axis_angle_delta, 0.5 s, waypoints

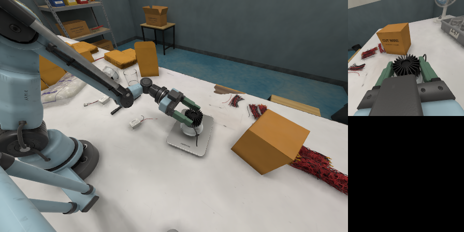R 349 -310 130, 5 -96 -29, -100 -5 0, 68. Camera 66 -400 463, 55 34 -76, 52 -85 0

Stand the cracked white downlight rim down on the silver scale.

position: 0.0 0.0 -1.2; rotation: 0.75 0.58 0.32 0.2; gripper: 5.8
